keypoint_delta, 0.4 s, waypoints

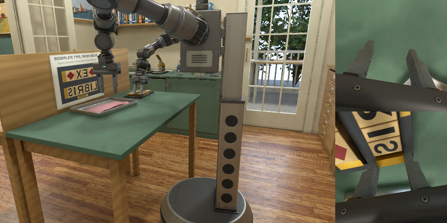R -216 343 1651, -14 93 -35, 93 0 -36, 39. L -264 202 1039, 0 100 0, -98 0 20, 51. Base. Camera 384, 0 28 96, 100 1 0

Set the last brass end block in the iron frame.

R501505502504501498495501502 L500500500 B500500500
